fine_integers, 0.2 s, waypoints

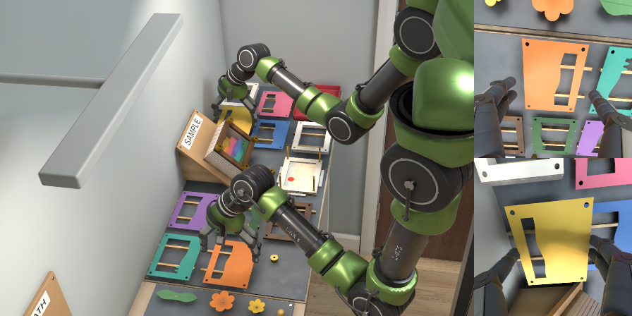R 608 -485 50, 1 0 -100, -100 -2 -1, 105, tips 0 -61 146, 12 61 147, -12 61 147. L 491 38 49, 0 0 -100, 100 1 0, 113, tips 0 66 146, 12 -65 147, -12 -65 147. Base. Camera 158 946 1128, 24 -74 -63, -97 -24 -8
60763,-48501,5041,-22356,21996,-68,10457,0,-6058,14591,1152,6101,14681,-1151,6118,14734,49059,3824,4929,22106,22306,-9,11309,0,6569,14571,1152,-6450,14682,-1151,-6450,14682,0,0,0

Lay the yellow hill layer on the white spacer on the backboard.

54959,-48747,6627,-22363,22011,-18,8933,0,-5557,14690,1152,5755,14790,-1151,5727,14737,49043,3839,4930,22104,22304,-14,11346,0,6556,14594,1152,-6485,14674,-1152,-6485,14674,0,9,1
